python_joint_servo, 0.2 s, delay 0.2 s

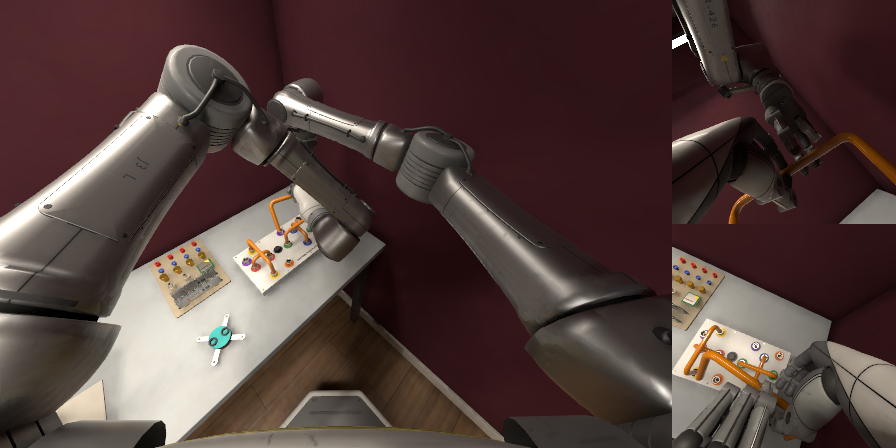R joints 86 11 -61 58 81 -95 30, 672 78 1040, -53 -27 -80, 67 45 -60, 30, tips 15 28 134, 26 74 136, 7 74 136, -11 43 71. L joints 104 17 -118 101 -142 116 -38, 652 105 1030, 68 45 -59, -51 -29 -81, 0, tips 18 -41 122, 20 -63 123, 7 -48 67, -11 -47 60. Torso joints 759. Base. Camera 137 0 1457, 68 -1 -74, -1 -100 0
right.servo_j([1.503, 0.196, -1.068, 1.019, 1.417, -1.663, 0.531])
right.gripper.move(0.030)
right.move_thumb(0.015, 0.028, 0.134)
right.move_index(0.026, 0.074, 0.136)
right.move_middle(0.007, 0.074, 0.136)
right.move_ring(-0.011, 0.043, 0.071)
left.servo_j([1.823, 0.299, -2.066, 1.767, -2.486, 2.026, -0.662])
left.gripper.move(0.000)
left.move_thumb(0.018, -0.041, 0.122)
left.move_index(0.020, -0.063, 0.123)
left.move_middle(0.007, -0.048, 0.067)
left.move_ring(-0.011, -0.047, 0.060)
torso.move(0.759)
base.move(0.000, 0.000, 0.000)

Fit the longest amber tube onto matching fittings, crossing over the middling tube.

right.servo_j([1.489, 0.206, -1.068, 1.047, 1.414, -1.663, 0.544])
right.move_thumb(0.015, 0.027, 0.134)
right.move_index(0.026, 0.074, 0.135)
right.move_ring(-0.011, 0.044, 0.071)
left.move_thumb(0.019, -0.052, 0.117)
left.move_index(0.021, -0.053, 0.117)
left.move_middle(0.007, -0.049, 0.067)
